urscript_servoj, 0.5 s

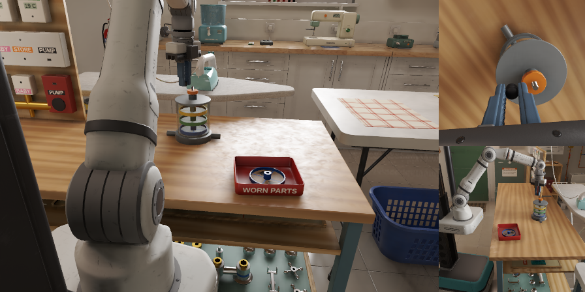R joints -15 30 77 0 73 122, 641 155 205, 0 1 -100, 95 -30 0, 15. Torso joints 405. Base. Camera -239 -246 431, 86 28 -43, 31 -95 2
servoj([-0.2588, 0.5307, 1.3381, 0.0047, 1.2688, 2.1347])
rq_move(220)
set_torso([0.405])
set_base([0.000, 0.000, 0.0000])

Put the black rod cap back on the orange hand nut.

servoj([-0.2266, 0.5950, 1.2243, 0.0019, 1.3158, 2.1033])
rq_move(255)
set_base([0.000, 0.000, 0.0004])
